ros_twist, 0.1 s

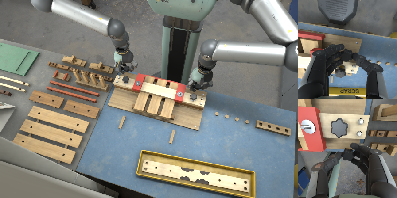R 305 -203 85, -1 1 -100, 10 -99 -1, 28, tips 0 -22 145, 23 16 146, 0 24 147, -23 16 146. L 309 173 84, 1 0 -100, -7 100 0, 28, tips 0 22 144, 23 -17 145, 0 -24 147, -23 -17 146. Base. Camera 898 125 1064, -42 -15 -90, -29 96 -3

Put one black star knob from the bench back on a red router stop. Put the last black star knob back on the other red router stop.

right_twist: {linear: {x: 0.071, y: 0.116, z: 0.124}, angular: {x: 0.05, y: -0.04, z: 1.41}}
right_gripper: {position: 0.013}
right_thumb: {thumb_x: 0.000, thumb_y: 0.000, thumb_z: 0.000}
right_index: {index_x: 0.000, index_y: 0.000, index_z: 0.000}
right_middle: {middle_x: 0.000, middle_y: 0.000, middle_z: 0.000}
right_ring: {ring_x: 0.000, ring_y: 0.000, ring_z: 0.000}
left_twist: {linear: {x: 0.076, y: -0.088, z: 0.128}, angular: {x: 0.00, y: -0.02, z: 1.16}}
left_gripper: {position: 0.014}
left_thumb: {thumb_x: 0.000, thumb_y: 0.000, thumb_z: 0.000}
left_index: {index_x: 0.000, index_y: 0.000, index_z: 0.000}
left_middle: {middle_x: 0.000, middle_y: 0.000, middle_z: 0.000}
left_ring: {ring_x: 0.000, ring_y: 0.000, ring_z: 0.000}
cmd_vel: {linear: {x: 0.000, y: 0.000}, angular: {z: 0.00}}
